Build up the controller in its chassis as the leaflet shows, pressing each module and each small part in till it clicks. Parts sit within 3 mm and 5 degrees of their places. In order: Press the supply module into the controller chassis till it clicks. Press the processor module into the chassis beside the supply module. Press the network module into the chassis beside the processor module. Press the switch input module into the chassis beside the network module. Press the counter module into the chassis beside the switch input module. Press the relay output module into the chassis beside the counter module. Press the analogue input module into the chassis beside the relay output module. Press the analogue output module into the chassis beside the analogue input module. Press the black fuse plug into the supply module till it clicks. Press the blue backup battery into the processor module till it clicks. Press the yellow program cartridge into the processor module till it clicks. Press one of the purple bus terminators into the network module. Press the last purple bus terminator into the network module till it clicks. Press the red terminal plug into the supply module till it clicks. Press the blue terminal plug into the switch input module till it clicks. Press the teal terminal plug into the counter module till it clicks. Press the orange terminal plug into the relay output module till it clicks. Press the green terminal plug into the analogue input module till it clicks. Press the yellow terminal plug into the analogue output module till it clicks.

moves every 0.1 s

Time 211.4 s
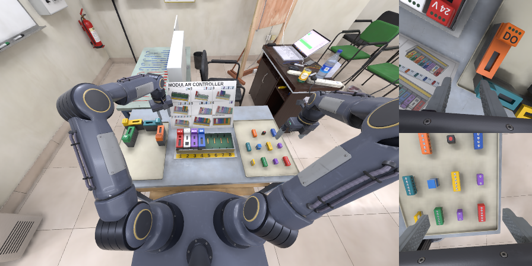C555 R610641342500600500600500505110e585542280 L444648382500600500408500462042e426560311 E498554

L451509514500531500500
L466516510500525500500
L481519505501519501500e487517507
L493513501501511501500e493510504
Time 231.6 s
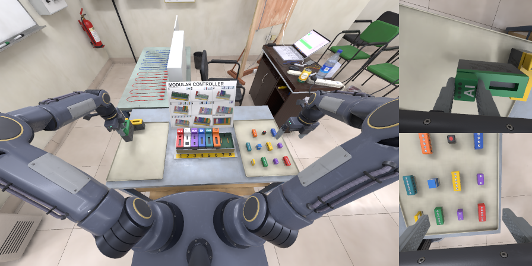C555 R610641342500600500600500505110e585542280 L397645353500600500471500596029e395557282 E498554

L547458504500462500500e522480498
L556471504500462500500e521485503
L561479504500461500500e521489508
L565487504500460500500
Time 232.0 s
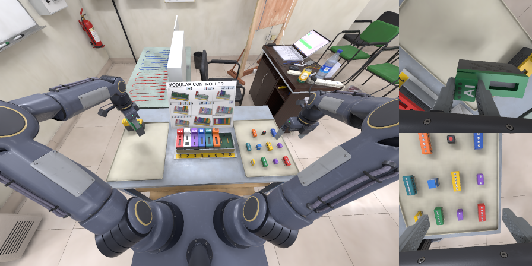C555 R610641342500600500600500505110e585542280 L416635355500600499431500572029e404550283 E498554

L565492504501460500500
L564496504501462499500
L564498505501462499500
L566499505500461500500
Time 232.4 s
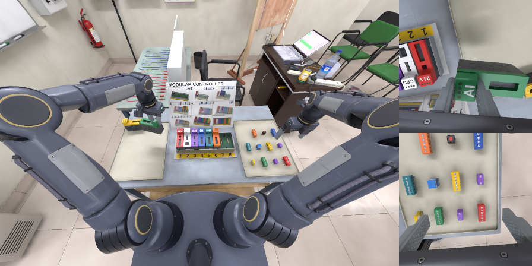C555 R610641342500600500600500505110e585542280 L447633358500600500402500518029e414548290 E498554

L567499505500460500500
L565498504501460500500
L565499504501460500500
L565499504500461500500e540506521
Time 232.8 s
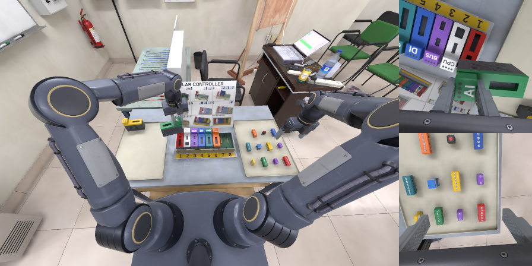C555 R610641342500600500600500505110e584542280 L474633361500600500407500463029e429548299 E498554

L565499505500461500500e542508520
L565499505501461500500e546509517
L564499504501461500500
L563498504501462500500
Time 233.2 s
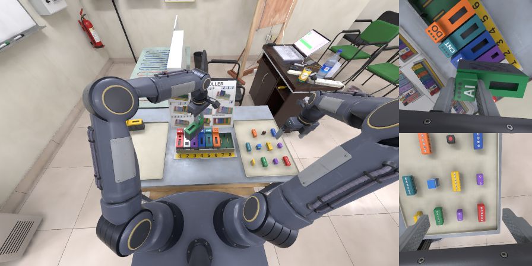C555 R610641342500600500600500505110e584542279 L501633363500600500441500419029e448552306 E498554

L563498504501462500500
L561499504501463499500
L558500503500464499500
L547502503500470500500
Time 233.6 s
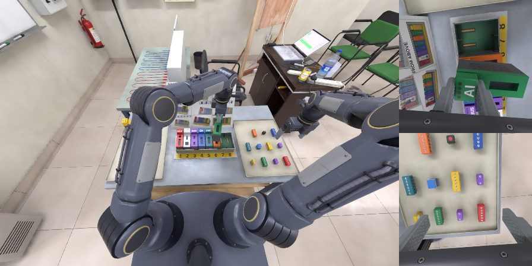C555 R610641342500600500600500505110e584542279 L526633365500600500489500401029e470559309 E498554

L532505502501478500500
L515504500501488500500
L504501499
hold
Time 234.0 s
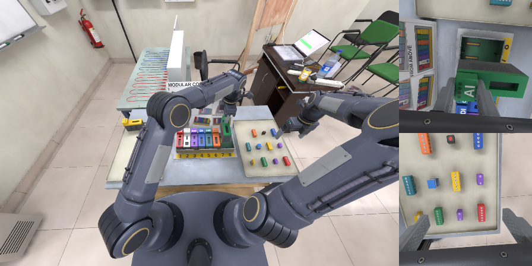C555 R609641342500600500600500505110e584542279 L532635366500600501504501400029e478564310 E498554

hold
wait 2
L498498499
L497498499
hold
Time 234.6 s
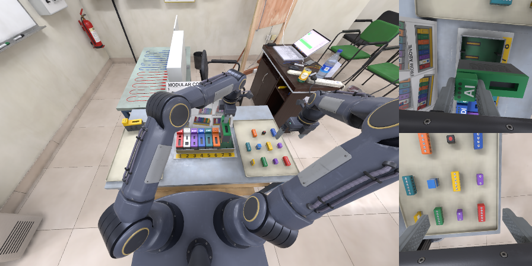C555 R610641342500600500600500505110e584542279 L531635366500600501504501400029e478564310 E498554

hold
hold
L499509498499500499500
L499521498
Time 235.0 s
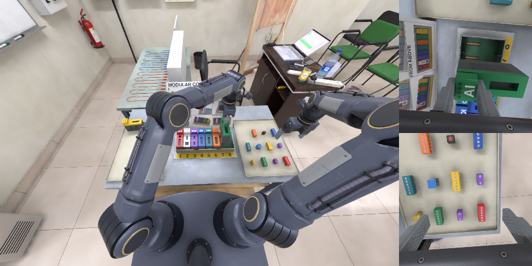C555 R610641342500600500600500505110e584542280 L531638366500600500504500400029e478564310 E498554

L499532498
L499535499e501512509
L499532498e501512509
L499526499e501511507
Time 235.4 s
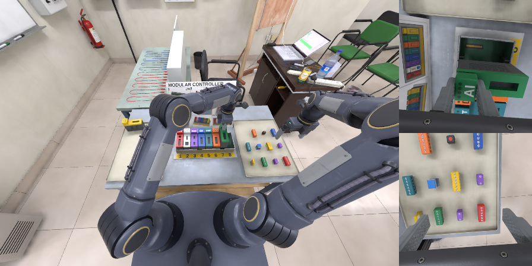C555 R610641342500600500600500505110e584542279 L531652366500600500504500400029e478568313 E498554

L499522499e503510505
L499524499501499500500e503510505
L499523499
L499523499502500500500
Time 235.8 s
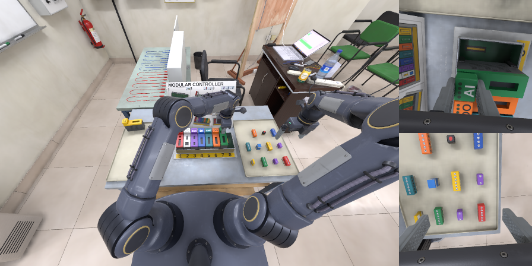C555 R610641342500600500600500505110e584542280 L532660366501600500505500400029e479571315 E498554

L499519499
hold
L498504499501500500500
L498499498500500500500
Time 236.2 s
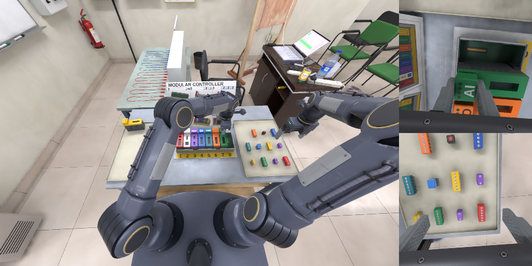C555 R610641343500600500600500505110e584542280 L532662366501600501504501400029e479572316 E498554

L498497498499500500500
hold
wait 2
L499498498500500500513
hold
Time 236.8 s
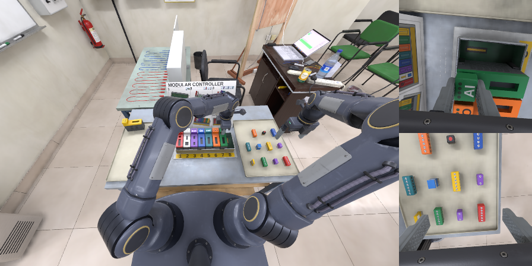C555 R609641342500600500600500505110e584542279 L531661366501600501504501400029e479572315 E498554

hold
hold
hold
hold
